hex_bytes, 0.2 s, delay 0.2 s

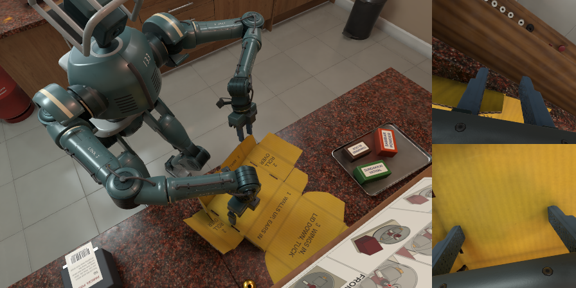R 51 834 294, 0 100 0, 62 0 78, 105. L 75 818 573, 13 96 -25, 64 11 76, 40. Base. Camera 849, -4 84 55, 100 5 0

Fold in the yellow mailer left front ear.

8008008008008008000B46648347D981F7D681AA3A800800800
